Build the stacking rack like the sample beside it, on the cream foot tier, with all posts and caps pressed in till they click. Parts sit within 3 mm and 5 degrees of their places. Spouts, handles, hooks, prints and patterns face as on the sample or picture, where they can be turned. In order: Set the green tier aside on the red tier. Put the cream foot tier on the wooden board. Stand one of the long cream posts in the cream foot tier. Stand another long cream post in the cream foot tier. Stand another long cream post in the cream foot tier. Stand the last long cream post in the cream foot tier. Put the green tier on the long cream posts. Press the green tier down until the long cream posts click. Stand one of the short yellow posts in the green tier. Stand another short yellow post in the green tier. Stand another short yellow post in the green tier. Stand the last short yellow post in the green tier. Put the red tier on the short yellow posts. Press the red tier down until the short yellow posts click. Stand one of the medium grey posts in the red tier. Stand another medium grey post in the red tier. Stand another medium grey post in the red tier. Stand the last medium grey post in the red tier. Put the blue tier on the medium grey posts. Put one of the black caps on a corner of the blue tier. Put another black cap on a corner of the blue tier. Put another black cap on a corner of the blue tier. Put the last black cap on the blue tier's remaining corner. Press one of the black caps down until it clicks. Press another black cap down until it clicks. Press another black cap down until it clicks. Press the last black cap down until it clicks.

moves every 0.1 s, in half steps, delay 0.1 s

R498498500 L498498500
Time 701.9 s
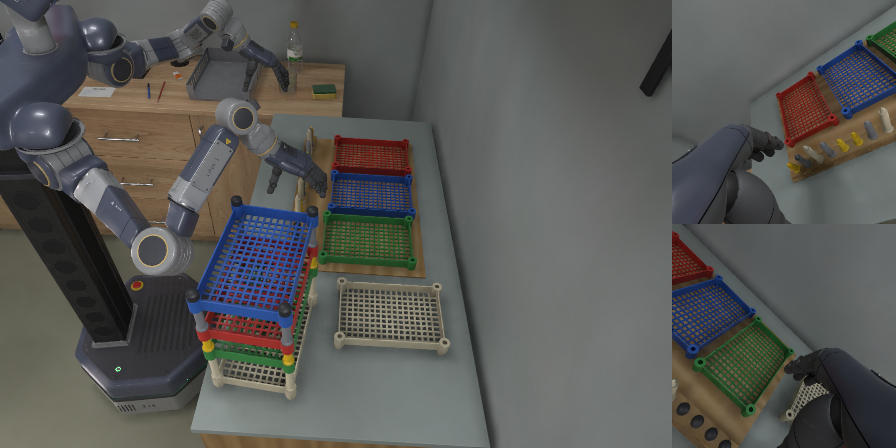C546 R485680448500600500599500512096t515488623i521606624m504606625r487607622l472604602e423674391 L455675556500600500401500488096t515512623i521394624m504394625r487393622l472396602e386666603

R498492500
R498482500
R498462498
R496440498
R496422500
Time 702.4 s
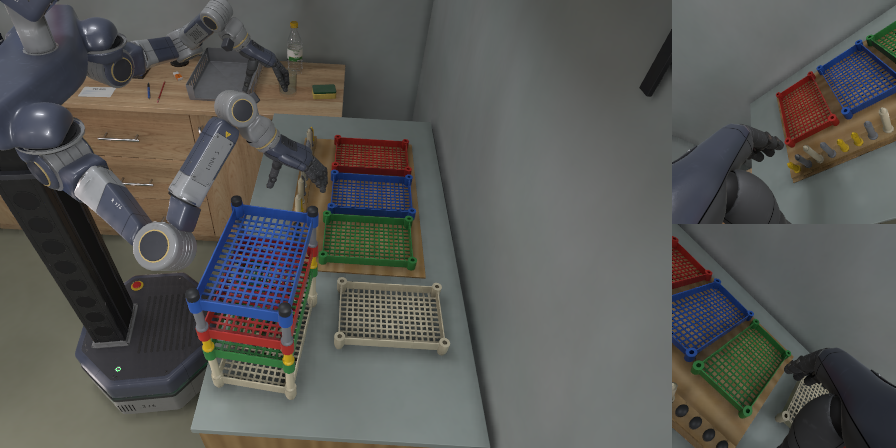C546 R485674448500600500599500512096t515488623i521606624m504606625r487607622l472604602e425671392 L455675556500600500401500488096t515512623i521394624m504394625r487393622l472396602e386666603

R498410500e519432508
R498410500e510410497
R498418500e497406490
R498438498e495430494
R498458498e498462500 L498498498
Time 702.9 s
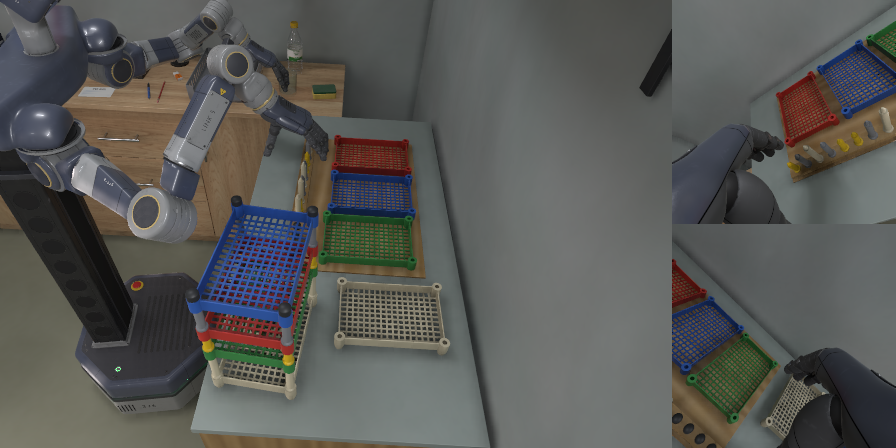C546 R485653448500600500599500512096t515488623i521606624m504606625r487607622l472604602e428651392 L455675556500600500401500488096t515512623i521394624m504394625r487393622l472396602e386666603

R498480498
hold
hold
hold
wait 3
R496498498
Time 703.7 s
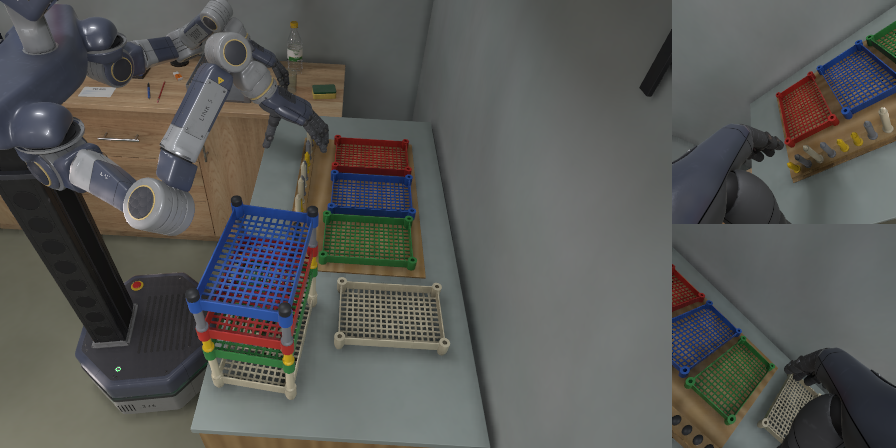C546 R484647448500600500599500512096t515488623i521606624m504606625r487607622l472604602e428645392 L455675556500600500401500488096t515512623i521394624m504394625r487393622l472396602e386666603

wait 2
L498500496t500499500i500501500m500501500r500501500
L503502486500502498500t500491501i500509501m500509500r500509500l500507504
L511506473502504498500t500488501i500513501m500512500r500512500l500509505
L523512447504506496500t500485501i500514501m500512500r500512500l501509504
L532516424503508494500t500487500i500512500m500512500r500512500l501510504
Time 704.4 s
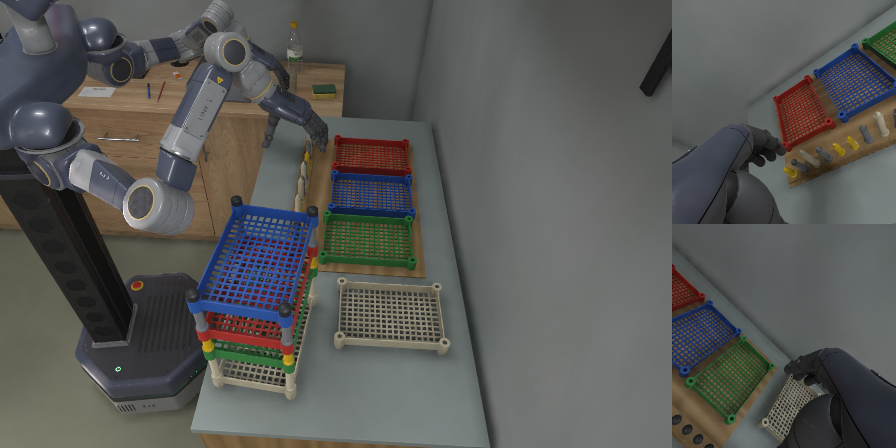C546 R484647448500600500599500512096t515488623i521606624m504606625r487607622l472604602e428645392 L457676551501600501400501490082t515502624i521406625m504404625r488403622l472403606e388666602

L539520410503510492500t500488500i500511500m500512500r500512500l500508502e560496458
L542522405503512492500t500487500i500511500m500512500r500512500l500513502e561494451
L542522403503512492500t500488500i500512500m500512500r500512500l500513500e559494450
L540522403503512490500t500490500i500512500m500512500r500512500l500511500
L542522403503512490500t500491500i500508500m500512500r500512500l500511500
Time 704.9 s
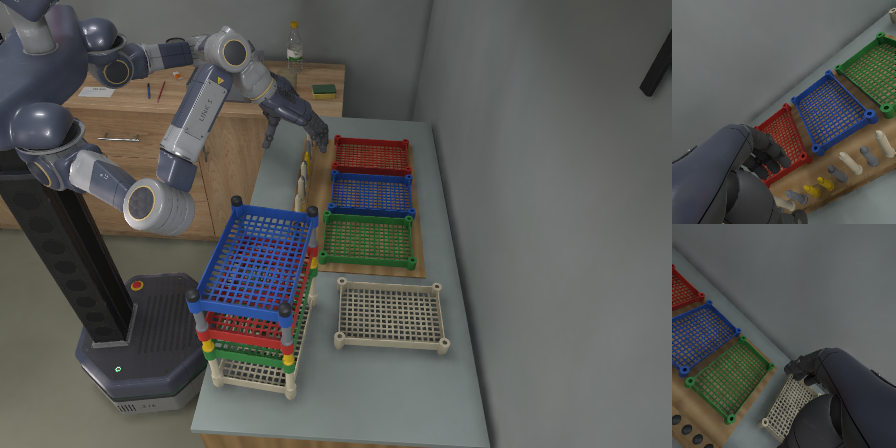C546 R484647448500600500599500512096t515488623i521606624m504606625r487607622l472604602e428645392 L470683526508600504400508501044t515482624i521424626m504422625r488422622l473422609e404665591

L542522405503512492500t500493500i500506500m500505500r500505500l500505500
L542522405505512491500t500497500m500504500r500504500l500504500e546496435
L542524405503512490500t500501500m500501500e541496431
L540522405503512490500t501491498i500506499m500504499e537500428
L540522405503512490500t500498500i500501500m500501500l500501500e532502424
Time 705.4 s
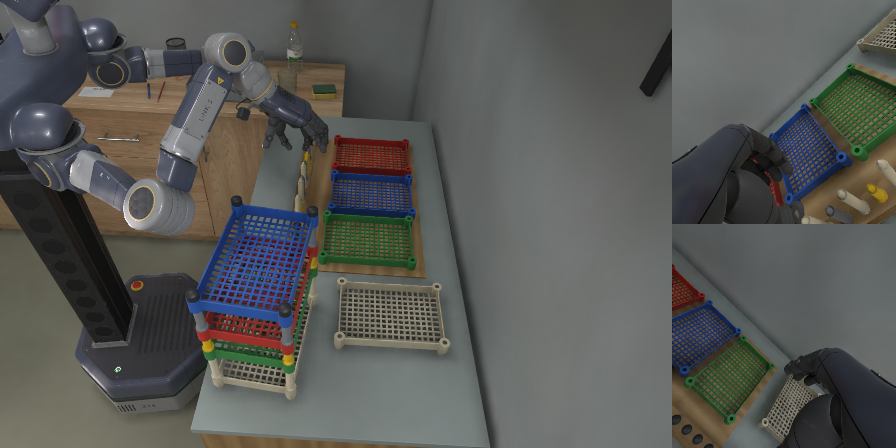C546 R484647447500600500599500512096t515488623i521606624m504606625r487607622l472604602e428645392 L483689500517598506402516513029t515476624i521432626m504432625r488432622l472429609e418664572

L542522405503514490500t500491498i500505499m500503499e528502421
L543526407503514490500t499503500i500497500m500499500e522506421
L539536411505516487500e516508426
L536550418505516487500t500505501e509514433
L533566430503510492500t500502501i500499500
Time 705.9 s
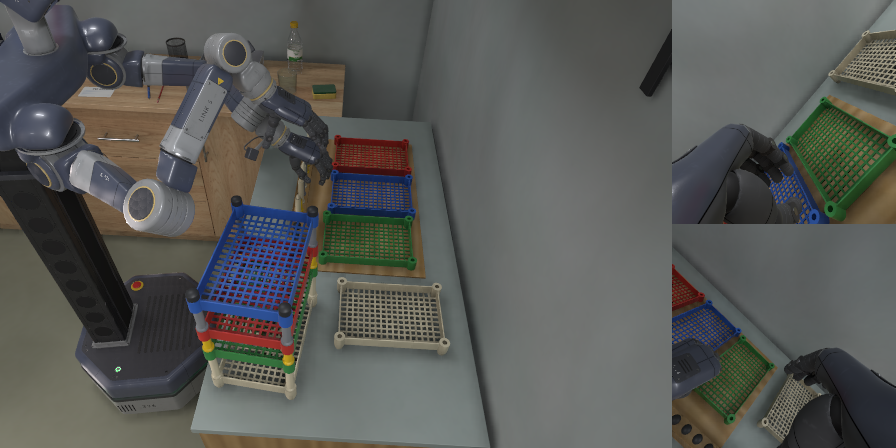C546 R484647447500600500599500512096t515488623i521606624m504606625r487607622l472604602e428645392 L495698474527596508407524527025t515473624i521433625m504433625r488432622l472430609e425665551

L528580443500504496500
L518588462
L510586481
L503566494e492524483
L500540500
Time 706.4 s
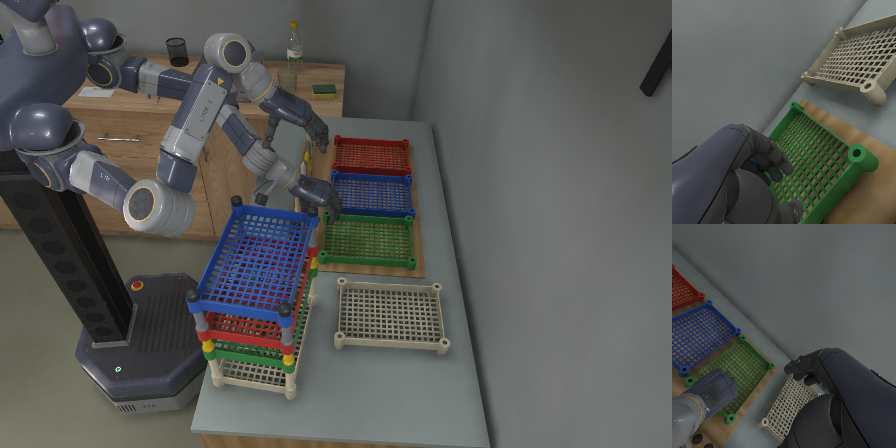C546 R484647447500600500599500512096t515488623i521606624m504606625r487607622l472604602e428645392 L502720461529595508408525530026t515474624i521433625m504432625r488432622l472430609e425673536

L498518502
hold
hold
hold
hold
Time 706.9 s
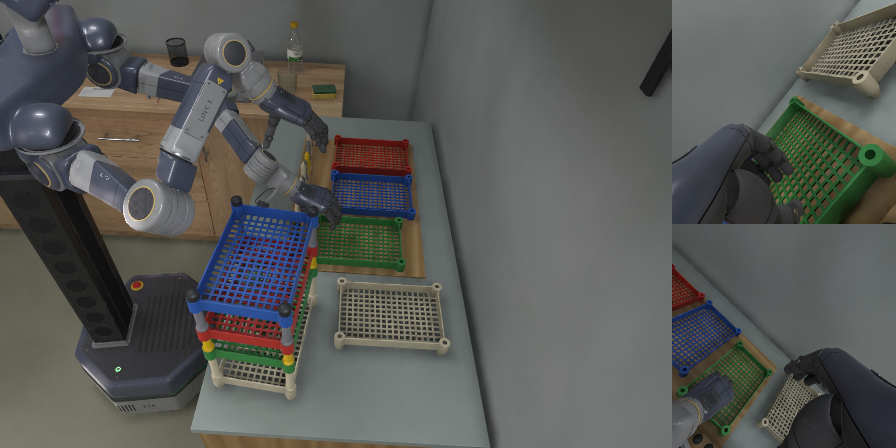C546 R484647447500600500599500512096t515488623i521606624m504606625r487607622l472604602e428645392 L502724461529595508408526530026t515474624i521433625m504432625r488432622l472430609e424675535

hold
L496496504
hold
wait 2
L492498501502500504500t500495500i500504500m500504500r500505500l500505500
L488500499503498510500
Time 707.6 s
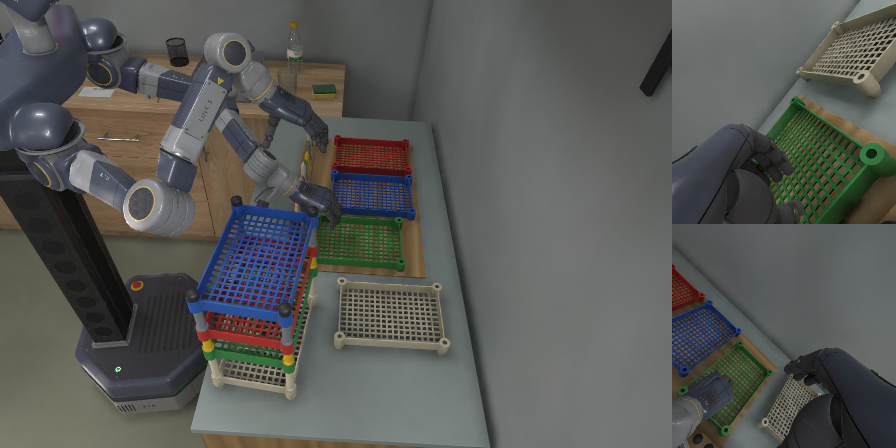C546 R484647447500600500599500512096t515488623i521606624m504606625r487607622l472604602e428645392 L502723462529595508408526530026t515474624i521433625m504432625r488432622l472430609e424675535

L482504498504496518500t500495500i500504500m500504500r500505500
L477508496506494523500t500495499m500501500r500502500l500502500
L477508494506494523500t502479493i500510497m500505498
L481508496506494521500t501493498i500503499m500501500
L486512497503496514500t502485494i500509497m500505498
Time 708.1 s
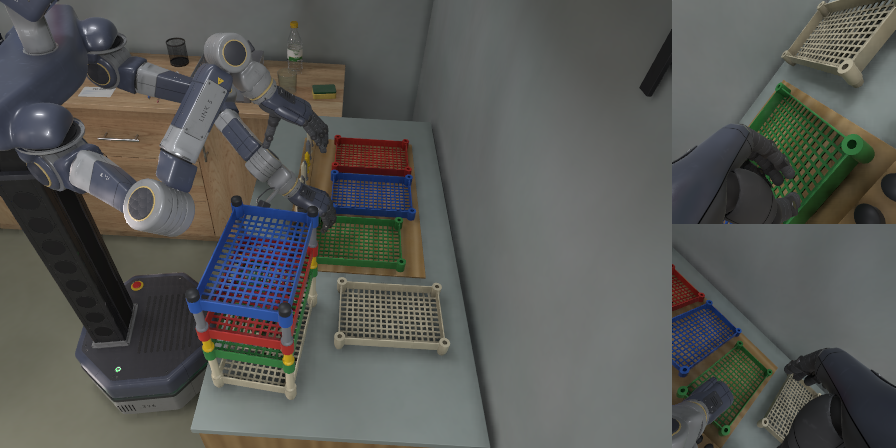C546 R484647447500600500599500512096t515488623i521606624m504606625r487607622l472604602e427645392 L497725461513598513404509527009t515463623i521439625m504437625r488438622l472436609e424673530

L488518499503498506500t499512504i500496502m500499501
L492524503
L496526502i500495502
L498524502m500499501
L498518502
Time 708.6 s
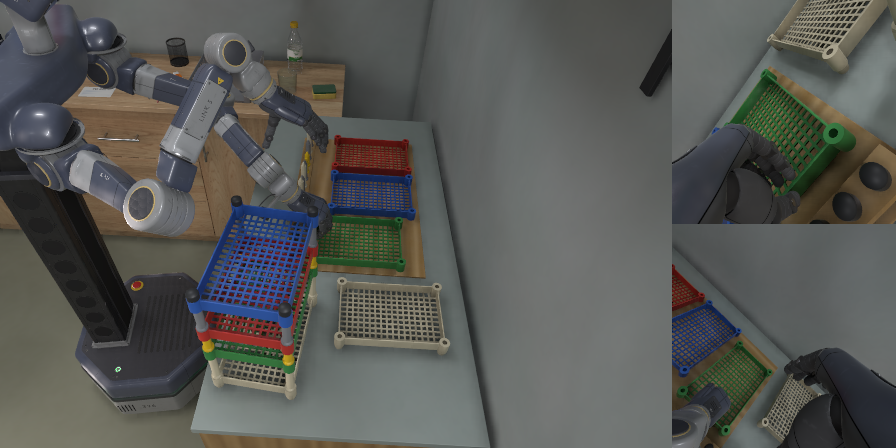C546 R484647447500600500599500512096t515488623i521606624m504606625r487607622l472604602e428645392 L494731460505599515403501525013t515466624i521439625m504438625r488438622l472436609e423675526

L498510502
hold
hold
hold
L496498502t500494500i500506500m500505500r500505500l500506500
L494498503
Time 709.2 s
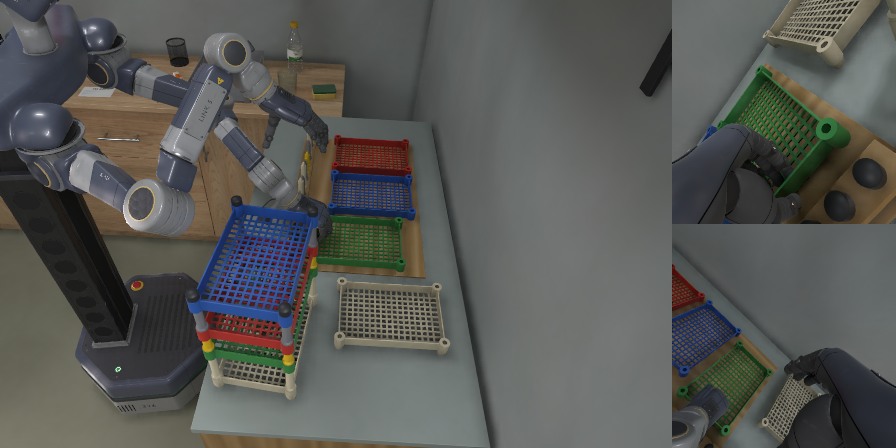C546 R484647447500600500599500512096t515488623i521606624m504606625r487607622l472604602e428645392 L495734460506599516403502525015t515468625i521438626m504438625r488438622l472436609e423676526

Lt500494500i500506500m500506500r500505500l501506500
Lt500495500i500505500m500506500r500506500l501506500
Lt500495500i500501500m500506500r500505500l500505500
Lt500498499i500503499m500501499r500507500l500506500
Lt502478490i499514494m500504497
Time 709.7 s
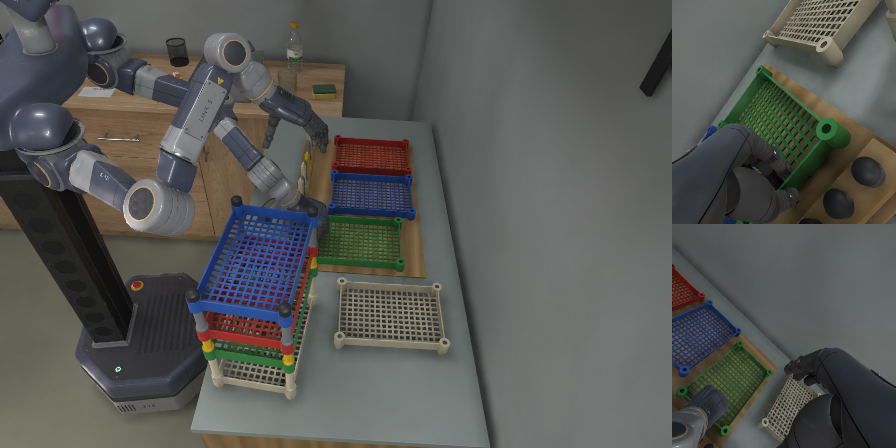C546 R484647447500600500599500512096t515488623i521606624m504606625r487607622l472604602e428645392 L494734460506599515403502525001t515461625i521444626m504447626r488446622l472445610e423676526

Lt506460476i498525488m501510494r500504500
Lt508451463i497532482m501514492
Lt508453464r502509495
Lt507454465i497532481r502510495
hold
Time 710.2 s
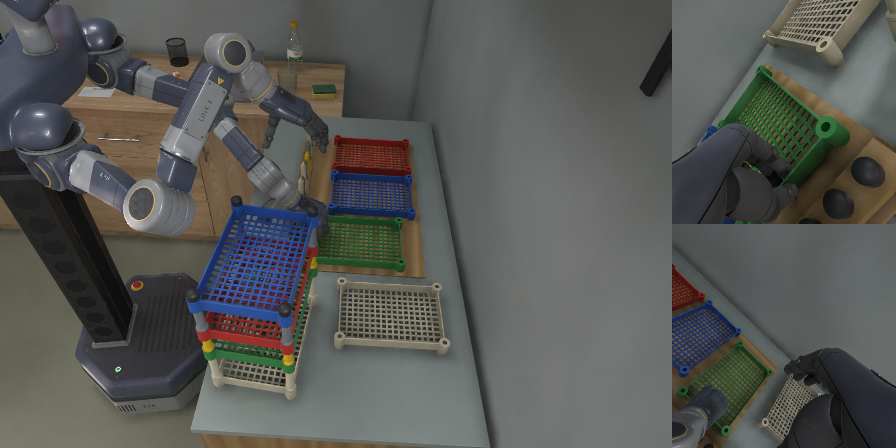C546 R484647447500600500599500512096t515488623i521606624m504606625r487607622l472604602e428645392 L494734460506599515403502525000t516457623i521445626m505447625r487450623l472449610e423676526

Lr501508496
L498496502
L496486500
L496474500500500500500r502506497
L496468502497504494500e508486515
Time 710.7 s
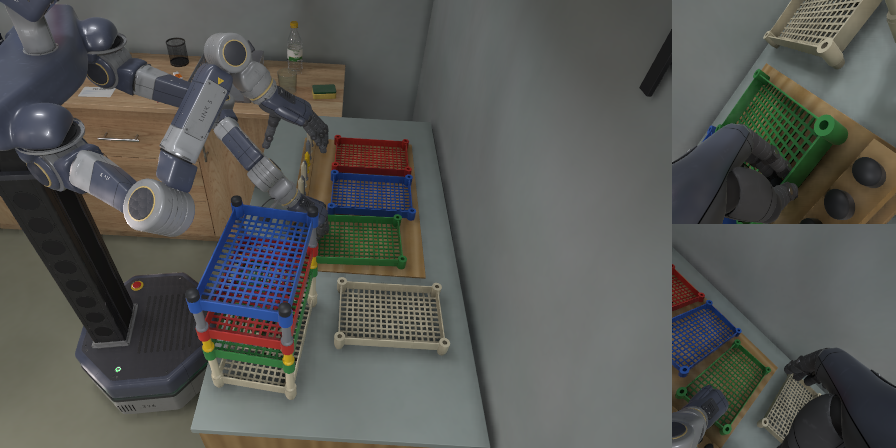C546 R484647447500600500599500512096t515488623i521606624m504606625r487607622l472604602e428645392 L494733460506599515403502525000t517457623i521445626m504448624r487452622l472449610e423676526

L496466502495506486500
L494456505494510479500t506455466i497533480r501508496
L492446505491514475500
L492442503491514473500
L494444503491512473500t505456467i497535479r502504498
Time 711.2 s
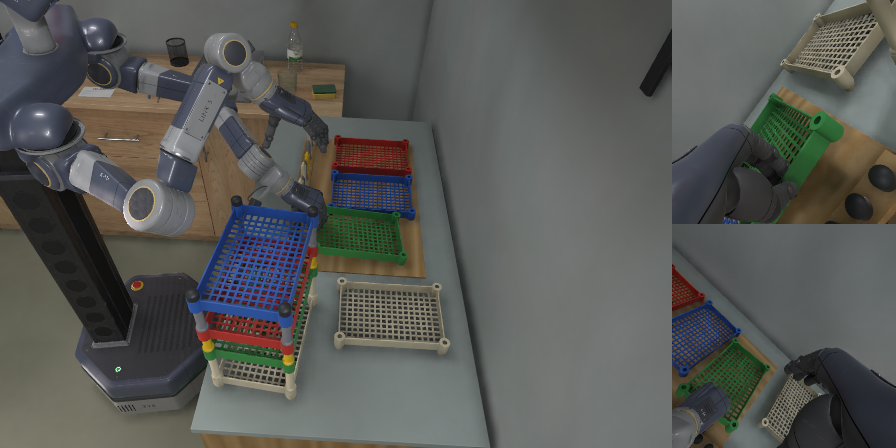C546 R484647447500600500599500512096t515488623i521606624m504606625r487607622l472604602e428645392 L494722460521597509407517532000t517456623i521444626m504448624r487452622l472449610e424674536

L494458503494510479500e501494532
L494474503497506486500
L496486500497504494500t505456468r502509495
hold
L498498502
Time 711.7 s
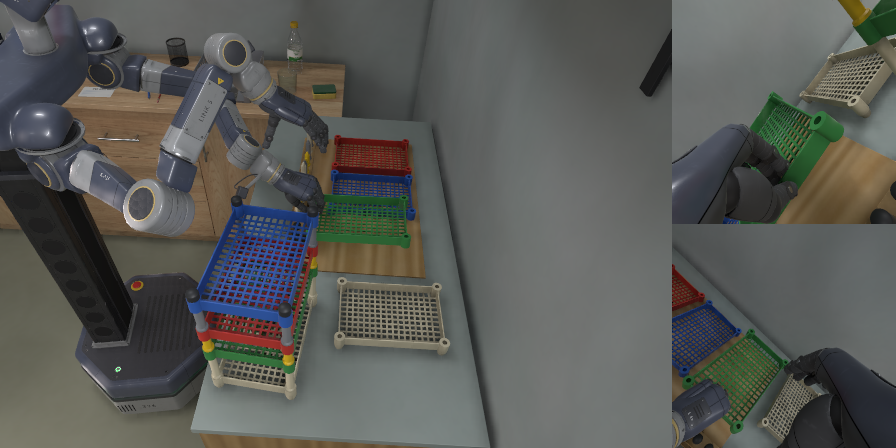C546 R484647447500600500599500512096t515488623i521606624m504606625r487607622l472604602e427645392 L494713460537593502414533538000t517456623i521444626m504448625r488451622l472449610e424673544

hold
hold
L498498502500500498500t504457468
L503498508
L510498517
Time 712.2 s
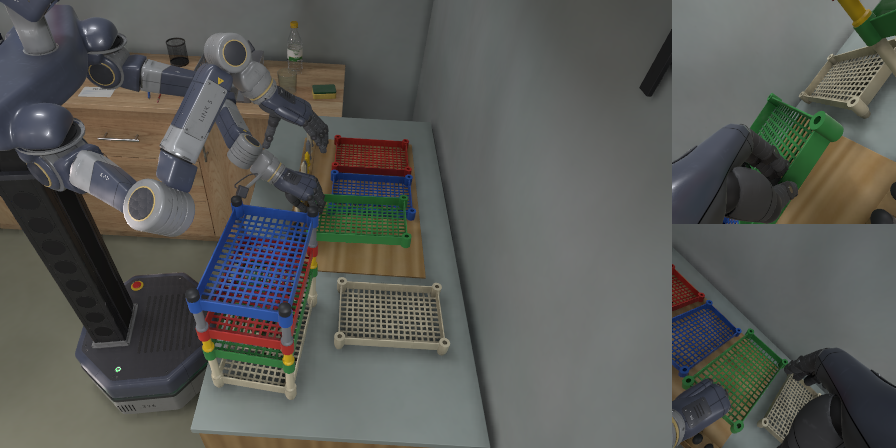C546 R484647447500600500599500512096t515488623i521606624m504606625r487607622l472604602e428645392 L494713460537593502414533538000t517456623i521444626m504448625r488452622l472449610e424674544

L522498534
L536496555
L544494576502498500500
L545494588t503457469e493490551
L540496594e490490557
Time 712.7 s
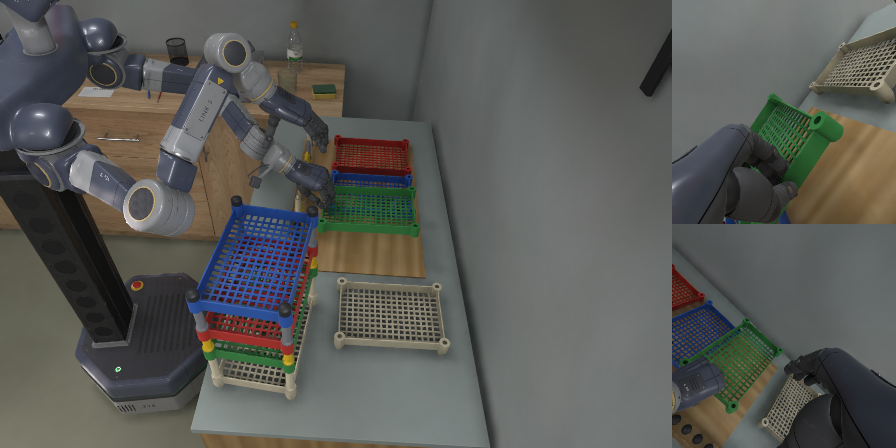C546 R484647447500600500599500512096t515488623i521606624m504606625r487607622l472604602e428645392 L502713472536593503414533538000t517456623i521444626m504448625r488452622l472449610e423674551

L534494599502500498500
L526494600502500500500
L518494601502500500500
L511496603502500500500e478490559
L505496604502500500500
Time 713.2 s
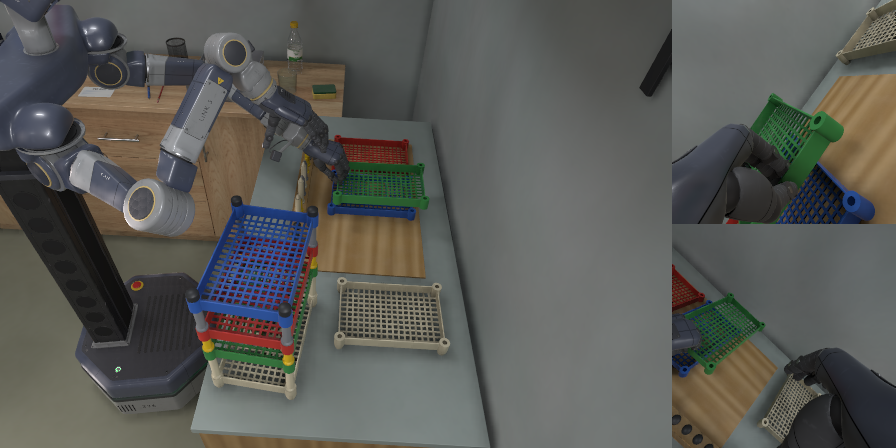C546 R484647447500600500599500512096t515488623i521606624m504606625r487607622l472604602e427645392 L511712499536593505413531539000t517456623i521444626m504448625r488452622l472449610e418672568

L503496604502500500500
L503496602502498500500
L501496602502498500500e471486547
L501494602502500500500t502457470i497536478
L501498602504500500500
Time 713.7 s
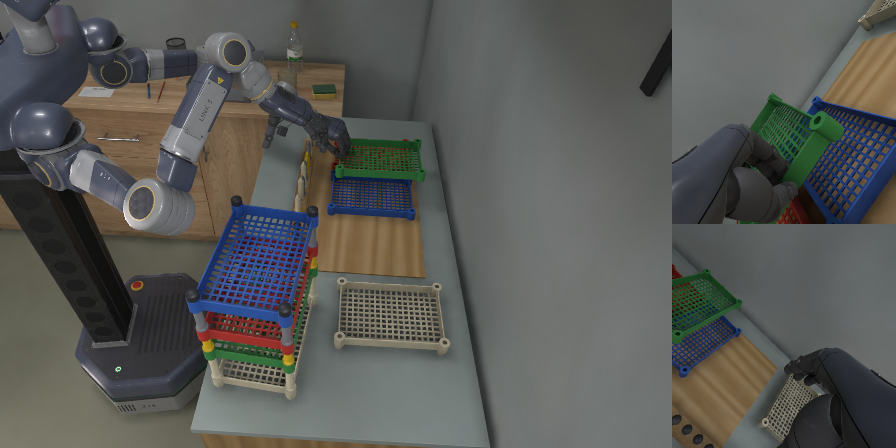C546 R484647448500600500599500512096t515488623i521606624m504606625r487607622l472604602e427645392 L512711528535593507413530539000t517456623i521444626m504448625r488452622l472449610e409669584

L501504602504500502500
L502514596
L503524584e478506518
L500532560
L499528532
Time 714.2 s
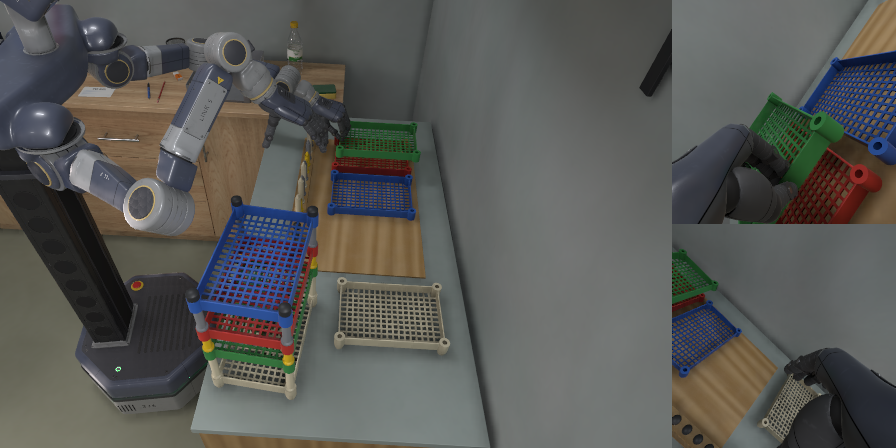C546 R484647448500600500599500512096t515488623i521606624m504606625r487607622l472604602e427645392 L512714552534594509412528539000t517456623i521444626m504448625r488452622l472449610e401669592

L497520508
hold
hold
L498496500
hold
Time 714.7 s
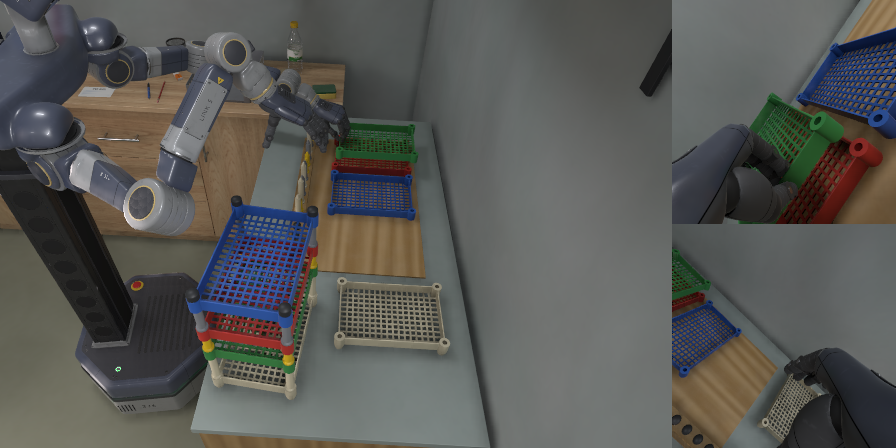C546 R484647448500600500599500512096t515488623i521606624m504606625r487607622l472604602e427645392 L512720559534594509412528539000t517456623i521444626m504448625r488452622l472449610e399671593

Lt501458470m500512493r501509495
L498498498
hold
L497498494t502458471r502507496
hold
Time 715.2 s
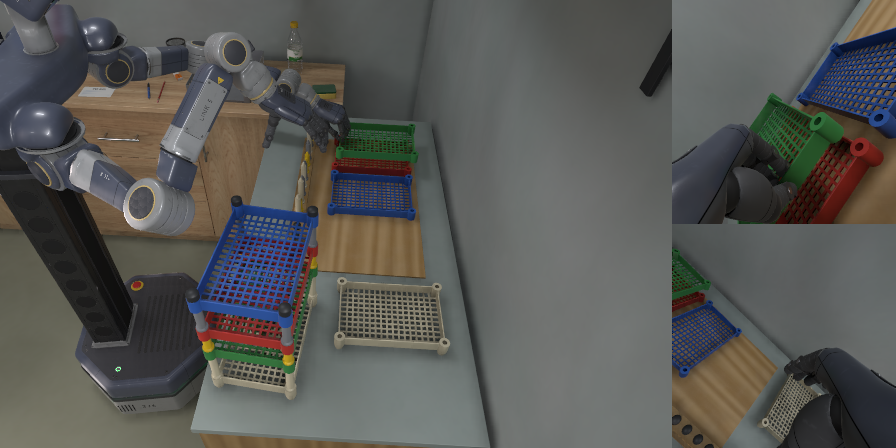C546 R484647448500600500599500512096t515488623i521606624m504606625r487607622l472604602e427645392 L513720559534594509412528539000t516456623i521444626m501448624r487452621l472449610e399671593

hold
Lt501458471m504512493r502509495
hold
L498500500
L498508498500498500500
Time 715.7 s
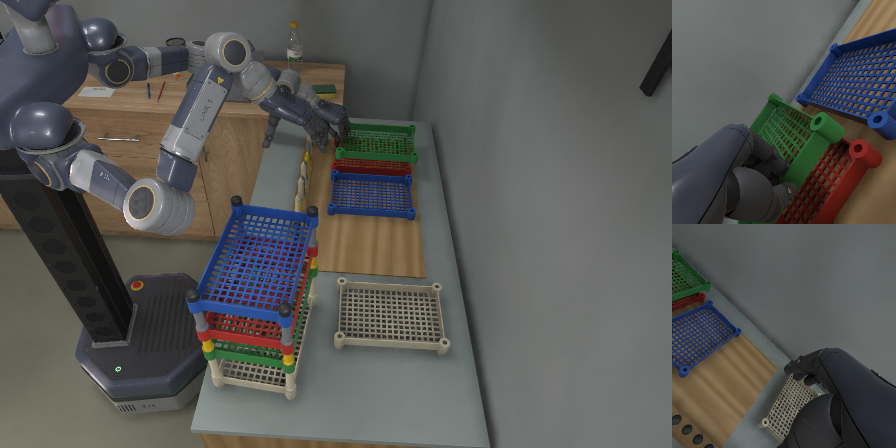C546 R484647448500600500599500512096t515488623i521606624m504606625r487607622l472604602e427645392 L513720558534594509412528539000t516456623i521444626m503448624r487452621l472449610e400671593

L498516498498498502500i497536477m502512493r502507496
L498524498498498502500
L498526498
L498522498m496511494
L498512500
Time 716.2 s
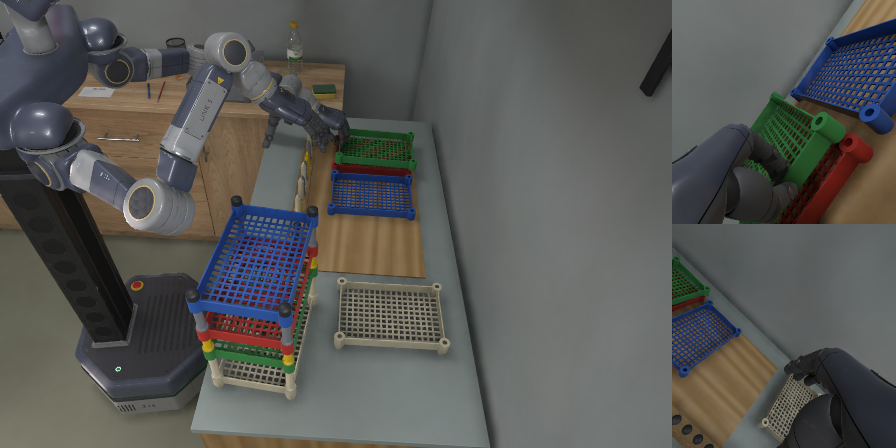C546 R484647448500600500599500512096t515488623i521606624m504606625r487607622l472604602e427645392 L513725558532594509411526538000t517457623i522445626m509447625r487452621l472449610e400674591

L498504500m498512494r503508495
hold
Lm502512493r503511494
Lr502510494
hold
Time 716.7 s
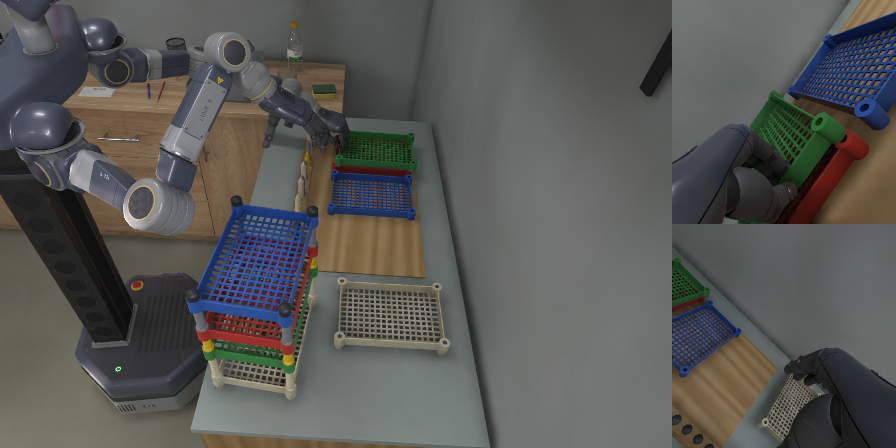C546 R484647448500600500599500512096t515488623i521606624m504606625r487607622l472604602e427645392 L513727558532594509411527538000t516456623i521444626m503448625r488451621l472449610e400675591

Li497536477m504512493r501509495
R498492500e496488496 L498500500t498476489i498520491m503506497r500504498
R498478500e494472497 Lt499500500i500501500m499500500r499500500
R496460498e494456503 Lt499501500i499499500m498499500r500498500l500498500
R498440500e502454516 L496502498t498502499i497497500m499497500r500498500l500497500
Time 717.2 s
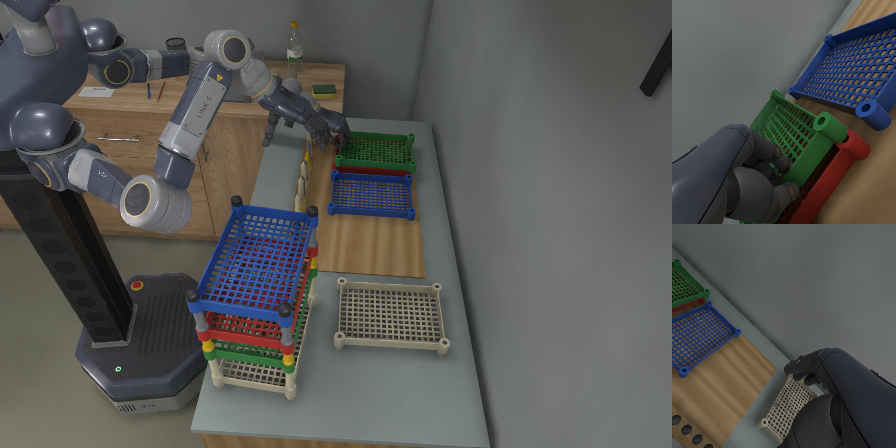C546 R484646448500600500599500512096t515488623i521606624m504606625r487607622l472604602e427642391 L513727558532594509411527538000t518457623i525444626m503448625r489451621l472449610e400675591

R498438500e511470527 L496498500t499503499i499497499m499497499r501497500l500495500
R498452502e517488532 L498492500t499508499i499493499m500492499r501494499l500490500
R498472500e515500525 L498484500t499515501i499488499m500487500r500483500l500487500
L498474498t499512501i499492500
L496454498t499507501i500497500m502494501r499490501l500492500e507474505
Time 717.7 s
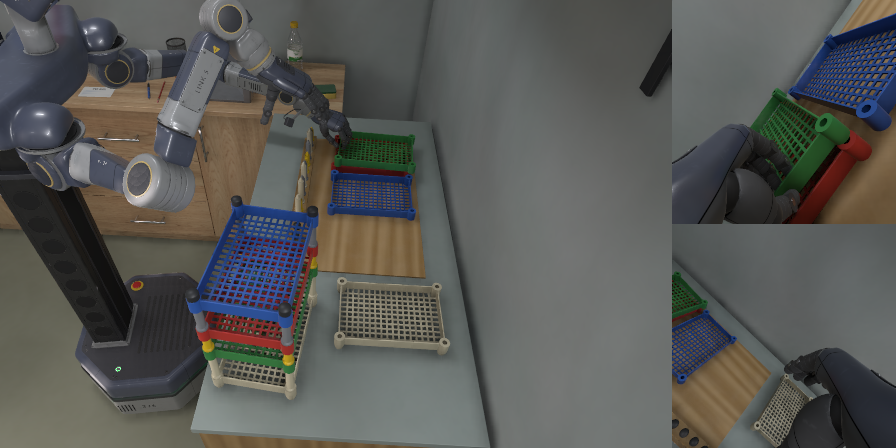C546 R484632448500600500599500512096t515488623i521606624m504606625r487607622l472604602e429635397 L513726558532594509411527538015t516467623i521435625m501438624r489442621l472439610e400675591

L496430498500500500500i500501500r499497500e505460510
L491428507
L484444516500502500500m501501500
L476464525498508500500
L473480529498514500500
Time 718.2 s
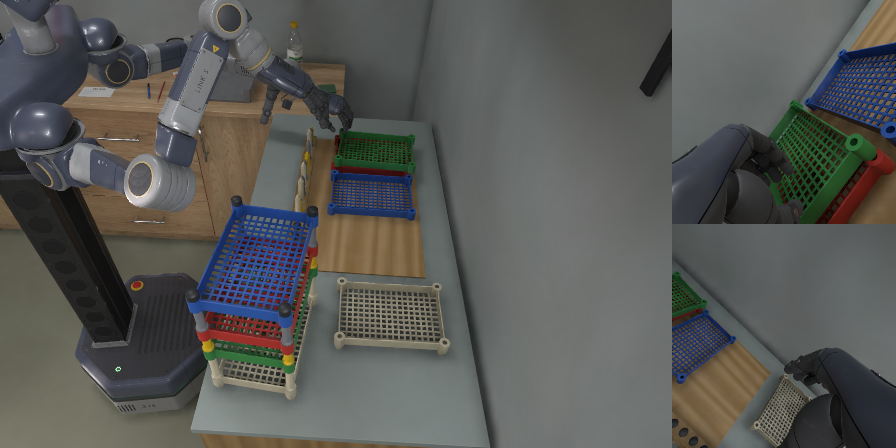C546 R484632447500600500599500512096t515488623i521606624m504606625r487607622l472604602e429636397 L511711560532594509412527538027t515474624i521432625m503432625r488433621l472431610e399667595

L462488542498518498500
L446486562496524498500
L435482575496528498500
L432480579496530498500e448526520
L430482582496530498500e455514517
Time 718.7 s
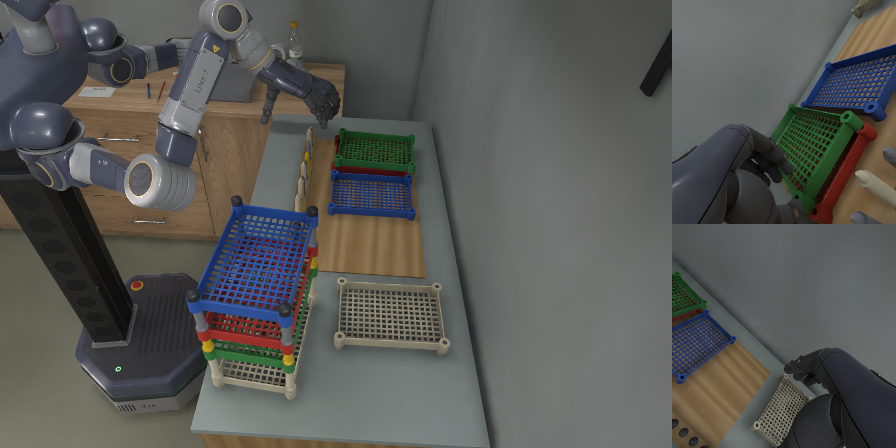C546 R484632448500600500599500512096t515488623i521606624m504606625r487607622l472604602e429636397 L499706574534594500421529554026t515474624i521432625m504433625r487432621l472431610e386673602

R498498498 L430482582496530498500e465508512
L434484577496528498500e477502508
L437484573496526500500
L448486560496522500500
L464490540498516500500
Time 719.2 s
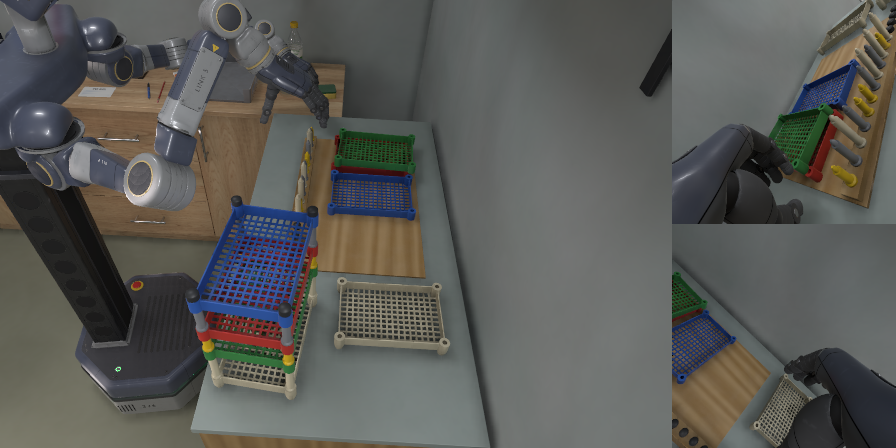C546 R484632448500600500599500512096t515488623i521606624m504606625r487607622l472604602e429635397 L481701595535593487439533572026t515474624i521432625m504433625r487432621l472431610e376675605

L480496520500508500500
L493498507
L498498500500500502500
hold
L498498498
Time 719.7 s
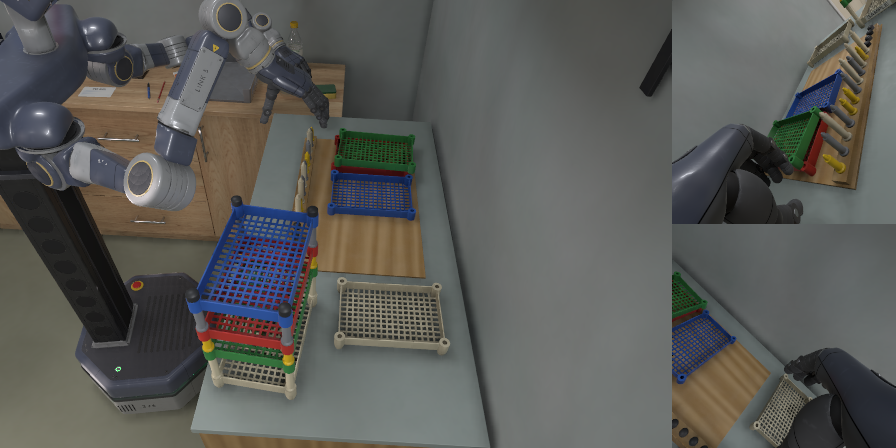C546 R484632448500600500599500512096t515488623i521606624m504606625r487607622l472604602e429635397 L476700601534593483444534576026t515474624i521432625m504433625r487432621l472431610e376673606

Re505508506
Re516522520
Re523528532
Re521528532
hold
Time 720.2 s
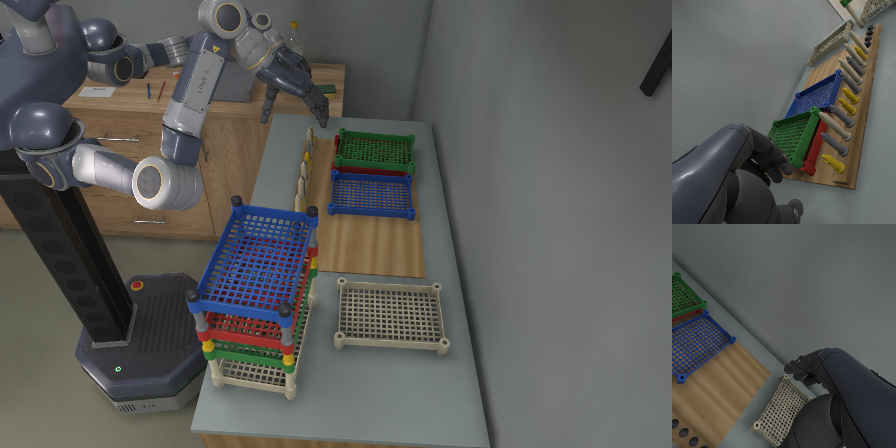C546 R484632448500600500599500512096t515488623i521606624m504606625r487607622l472604602e431639400 L476700601534593483444534576026t515474624i521432625m504433625r487432621l472431610e376673606

hold
hold
B500500498
B502499492
B505499482
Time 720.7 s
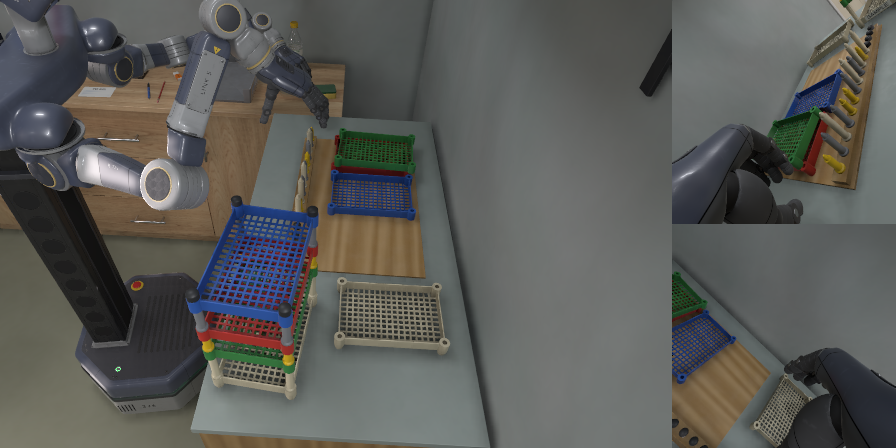C546 R484632448500600500599500512096t515488623i521606624m504606625r487607622l472604602e433641402 L476700601534593483444534576026t515474624i521432625m504433625r487432621l472431610e376674606

B507498472
B509497463
B512496455
B514496446
B515495439
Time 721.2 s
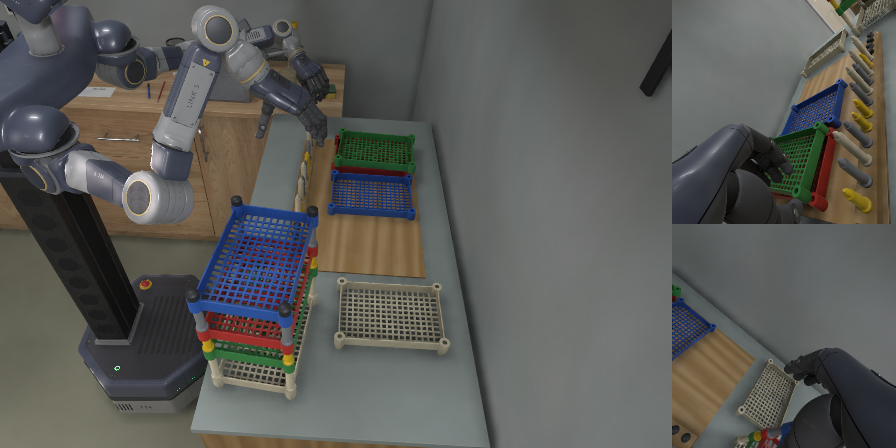C546 R483632430500600500600500500096t515488623i521606624m504606625r487607622l472604602e427641391 L493700583531593479454534582026t515474624i521432625m504433625r487432621l472431610e395674599

B516495434
B517494429
B518494425
B519493422
B519493421
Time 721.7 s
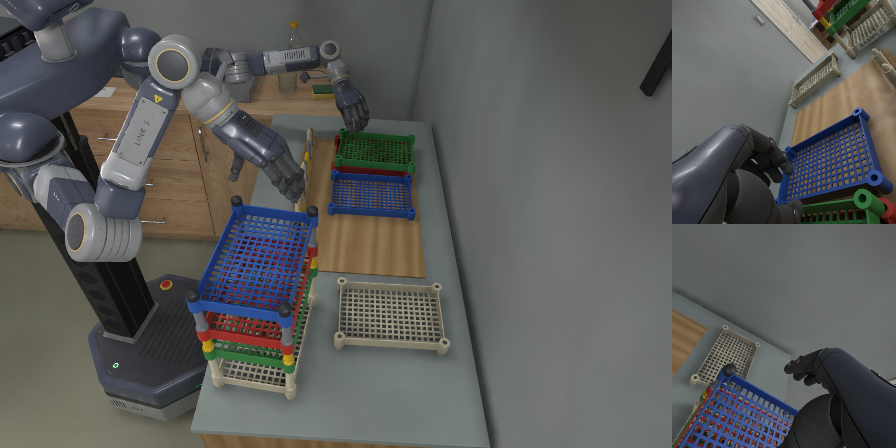C546 R474632392500600500597500474096t515488623i521606624m504606625r487607622l472604602e409641369 L523700537525593472476534591026t515474624i521432625m504433625r487432621l472431610e432674578

B519493421
B519494423
B519494426
B518494429
B516494434
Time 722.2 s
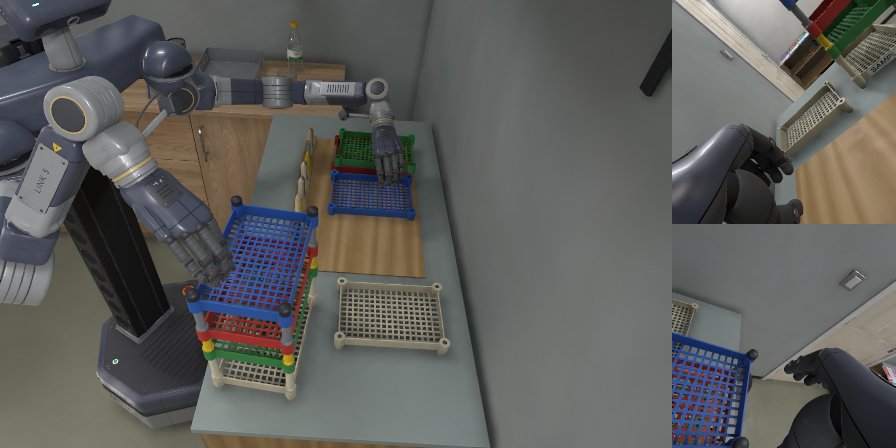C546 R452632352500600500585500447096t515488623i521606624m504606625r487607622l472604602e383641350 L542700477515593466504534594026t515474624i521432625m504433625r487432621l472431610e467674543

B514495440
B513496447
B511497454
B509497463
B507498473
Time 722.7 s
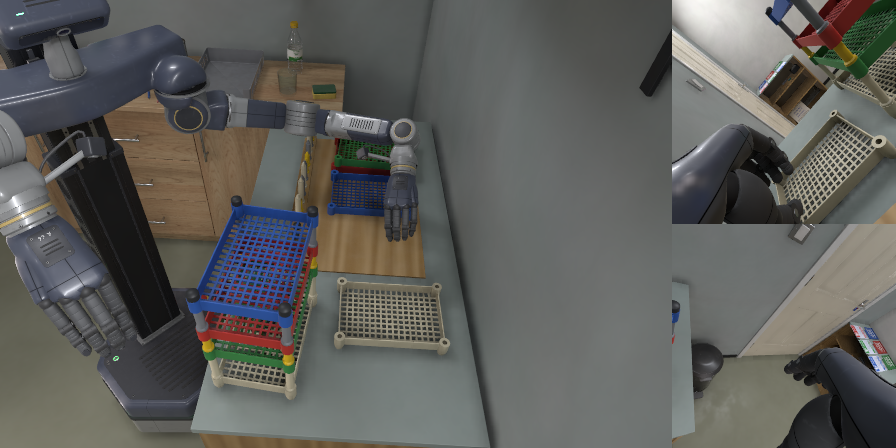C546 R428632328500600500571500429096t515488623i521606624m504606625r487607622l472604602e361641341 L543700430507593463525534591026t515474624i521432625m504433625r487432621l472431610e485674512

B505499483
B502500492
hold
hold
hold
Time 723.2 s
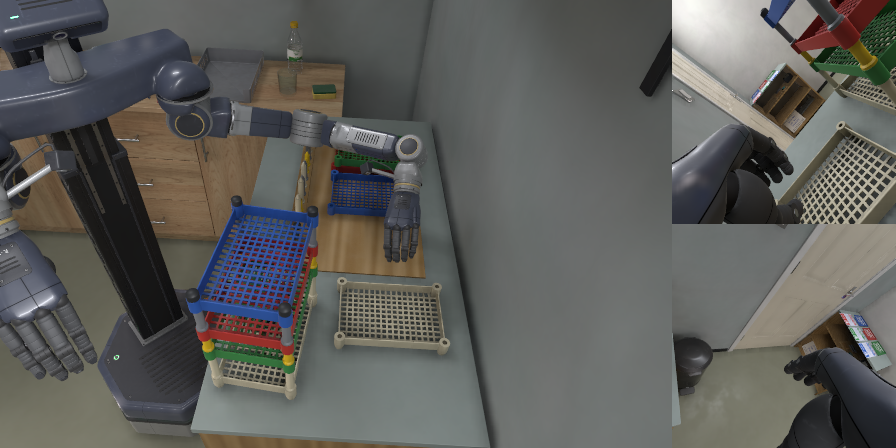C546 R421632323500600500566500425096t515488623i521606624m504606625r487607622l472604602e354641340 L542700417505593463530534589026t515474624i521432625m504433625r487432621l472431610e489674502

hold
hold
hold
hold
hold
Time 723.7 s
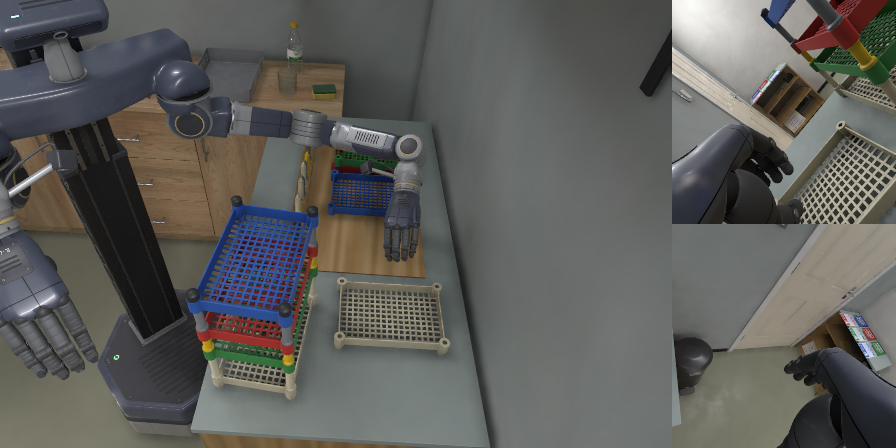C546 R421632323500600500566500425096t515488623i521606624m504606625r487607622l472604602e355641340 L542700418505593463530534589026t515474624i521432625m504433625r487432621l472431610e489674502

L498508502
L498524502
L500546502
L500562502
L500572504
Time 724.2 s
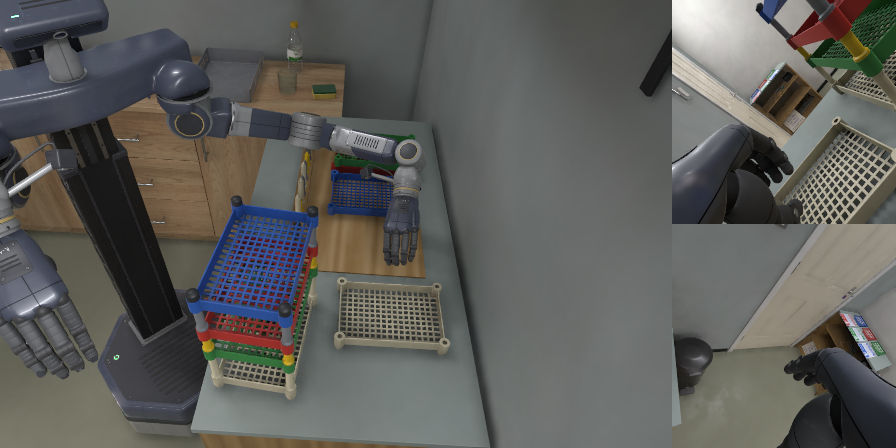C546 R421632323500600500566500425096t515488623i521606624m504606625r487607622l472604602e355641340 L542706418505593463530534589026t515474624i521432625m504433625r487432621l472431610e488676502

L500570504e496524484
L500550502e499512488
L498528502
L496512502
hold
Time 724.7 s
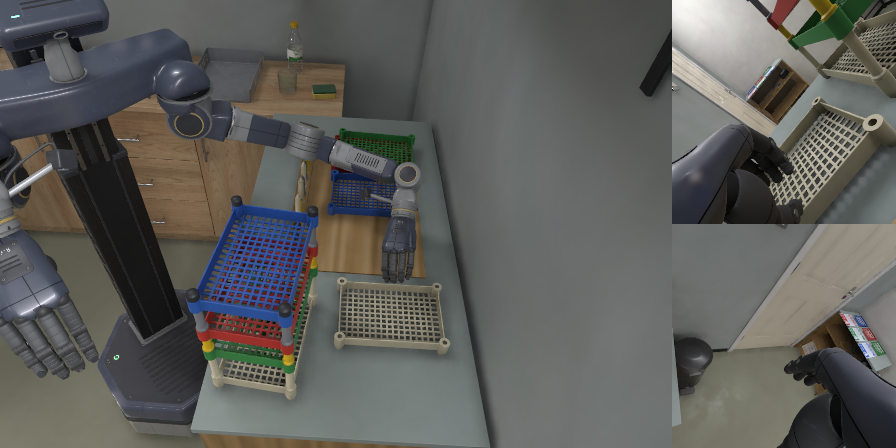C546 R421632323500600500566500425096t515488623i521606624m504606625r487607622l472604602e355641340 L543721418505593463530534589026t515474624i521432625m504433625r487432621l472431610e486682500

L498498500
hold
L498500500
L498508500
L498520500
L498532500502502500500
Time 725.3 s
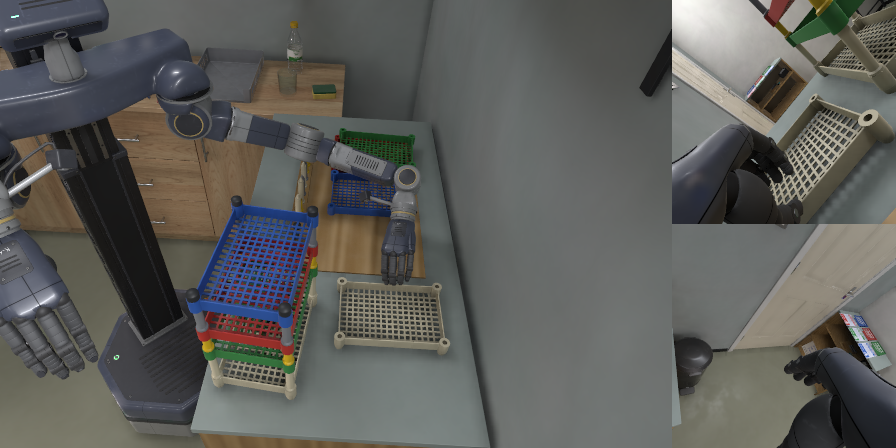C546 R421632323500600500566500425096t515488623i521606624m504606625r487607622l472604602e355641340 L543724419505593463530534589026t515474624i521432625m504433625r487432621l472431610e486683499

L498540500
L496536500500500500500
L496526500
L496512500
hold
